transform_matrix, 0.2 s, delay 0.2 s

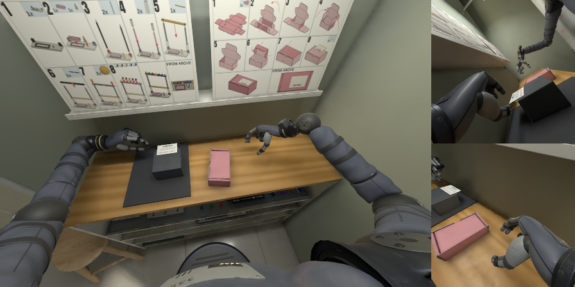R 506 -238 938, -16 45 -88, 95 32 -1, 62, tips 15 8 124, 24 85 125, 7 86 125, -10 40 66, -21 39 59. L 581 241 937, 3 -77 -63, -3 63 -77, 17, tips 15 -24 124, 15 -69 126, 6 -43 74, -10 -40 66, -21 -39 59. Base. Head -9 49. Camera 128 -12 1421, 65 -10 -75, -15 -99 0
right matrix: -0.275 0.948 -0.164 0.506 0.834 0.319 0.451 -0.238 0.479 -0.013 -0.878 0.938; gripper: 0.062; thumb: 0.015 0.008 0.124; index: 0.024 0.085 0.125; middle: 0.007 0.086 0.125; ring: -0.010 0.040 0.066; little: -0.021 0.039 0.059
left matrix: -0.999 -0.032 0.035 0.581 -0.047 0.632 -0.774 0.241 0.003 -0.775 -0.632 0.937; gripper: 0.017; thumb: 0.015 -0.024 0.124; index: 0.015 -0.069 0.126; middle: 0.006 -0.043 0.074; ring: -0.010 -0.040 0.066; little: -0.021 -0.039 0.059
base: 0.000 0.000 0.000
head: -0.152 0.852

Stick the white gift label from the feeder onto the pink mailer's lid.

right matrix: -0.275 0.947 -0.164 0.506 0.833 0.320 0.452 -0.238 0.480 -0.012 -0.877 0.938
left matrix: -0.999 -0.031 0.031 0.591 -0.044 0.642 -0.766 0.220 0.004 -0.766 -0.642 0.908; gripper: 0.018; thumb: 0.015 -0.023 0.124; middle: 0.006 -0.044 0.074
head: -0.150 0.850
